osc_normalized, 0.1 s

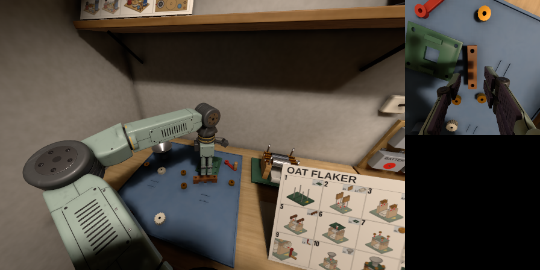R 658 -9 109, 0 0 -100, -100 -7 0, 40. Base. Camera 245 1 551, 83 1 -56, 1 -100 0

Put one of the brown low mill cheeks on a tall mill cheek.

[-0.001, 0.004, -0.006, -0.003, 0.003, 0.011, 0.33, 0.000, 0.000, 0.000]
